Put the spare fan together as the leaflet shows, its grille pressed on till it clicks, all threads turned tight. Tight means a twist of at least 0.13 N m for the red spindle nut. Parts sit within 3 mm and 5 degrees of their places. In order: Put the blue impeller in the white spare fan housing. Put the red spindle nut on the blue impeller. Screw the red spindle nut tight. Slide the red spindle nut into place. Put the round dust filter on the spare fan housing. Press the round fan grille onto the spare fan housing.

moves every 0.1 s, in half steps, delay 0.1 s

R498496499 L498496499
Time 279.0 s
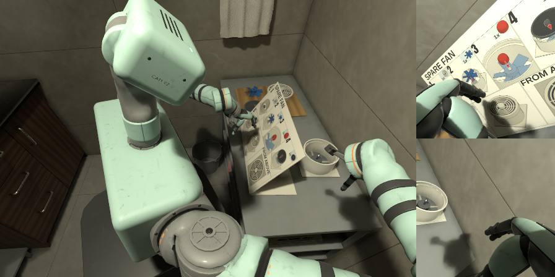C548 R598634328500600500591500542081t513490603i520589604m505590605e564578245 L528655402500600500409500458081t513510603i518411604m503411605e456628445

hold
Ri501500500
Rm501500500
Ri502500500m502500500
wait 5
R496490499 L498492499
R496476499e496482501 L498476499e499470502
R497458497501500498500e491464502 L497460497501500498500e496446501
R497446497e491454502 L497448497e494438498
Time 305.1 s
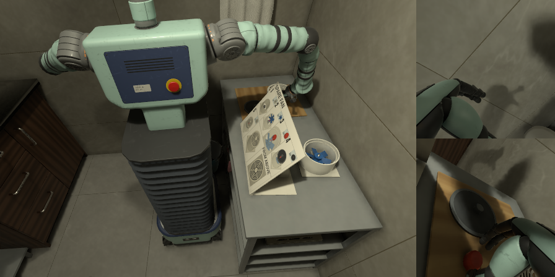C548 R586695483500600500424500565038t513515604i520565605m505565605e582588445 L399635508500600500508500400081t513510603i518411604m503411605e334602453

R499508497t500503500i500495500m500496500
R499504497t500495501i501496500m500497501
Ri500495500m500496501
R498498499i500497500m500496500
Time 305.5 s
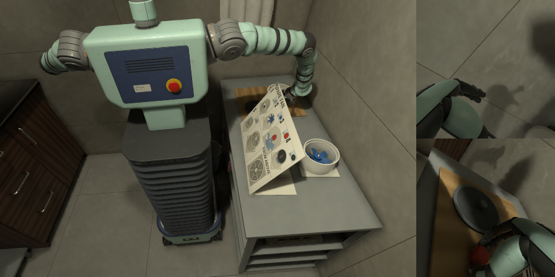C548 R586697483500600500424500565027t513520604i520558605m505560605e581590445 L399635508500600500508500400081t513510603i518411604m503411605e334602453

R498498499t501515497i499493499m500494498
Rt500502500i500499500m500498500
Rt500505499i500497499m500497499
Rt501518494i499490496m500490496
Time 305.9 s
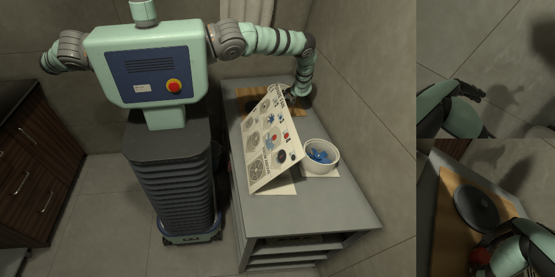C548 R586697483500600500424500565023t513521604i520555605m505557605e581590445 L399635508500600500508500400081t513510603i518411604m503411605e334602453

R499492497t503530488i498484494m499484493
R499468497t503527489i498487495m499486494
R498442499t502520493i498490497m499489496
R498424499t502516495i499492498m500491497
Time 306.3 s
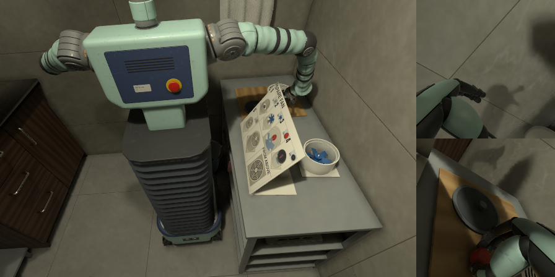C548 R586691483500600500424500565018t513523603i520553604m504555604e583583444 L399635508500600500508500400081t513510603i518411604m503411605e334602453

R499416497t502515496i499493499m500492498
R503416483500502500500t501512497i499494499m501493498
R507424467500504500500t501509498i499495499m500494498
R518448441499510502500t501506499i499497499m500496499
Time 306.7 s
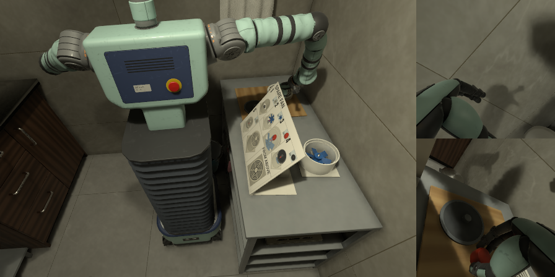C548 R586676480501600500425501566020t513522604i520554605m505555605e585566438 L399635508500600499508500400081t513510603i518411604m503411605e334602453

R526474414499514502500t501504499i500498499m500497499
R531488402501516503500t500503499i500499499m500498499
R532494401502516501500t500502500i500499500
R530496400500516500500t500505499m500497499
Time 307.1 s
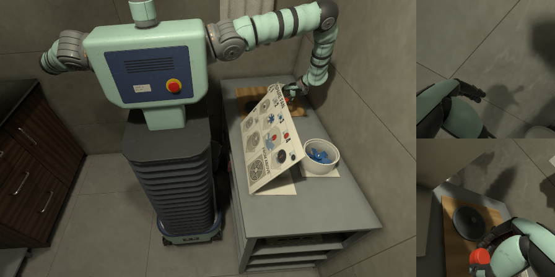C548 R593671459500600500434500575022t513520604i520554605m505556605e585560431 L399635508500600500508500400081t513510603i518411604m503411605e334602453

R530498400498516499500t501509498i499496499m500495498
R529498401500516500500t501511498i499495499
R529496401500516500500m500494498
R530496400500516500500t500509498
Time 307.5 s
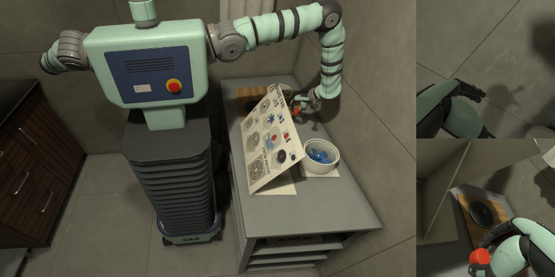C548 R600671437500600500443500582020t513522604i520554605m505555605e586562428 L399635508500600499508500400081t513510603i518411604m503411605e334602453

R527498400500516500500t500508499m500495499
R528498399498516499500t500507499i500497499m500496499e505536487
R527498400498516499500t500506499m500497499
R524496401500516500500t501505499i500498500
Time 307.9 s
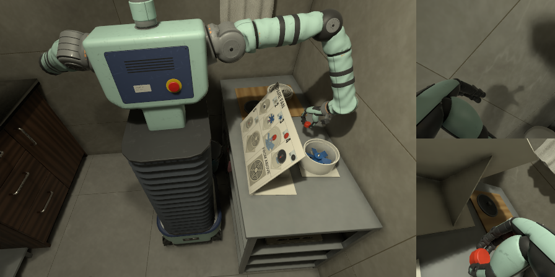C548 R606671415500600500454500589021t513521605i520553605m505555605e587570424 L399635508500600500508500400081t513510603i518411604m503411605e334602453

R523498400500518500500t501504499i500499500m500498499
R521506406498518499500t501503499
R520514417499518497500t500502499
R512528447501512498500i500499500m500499500
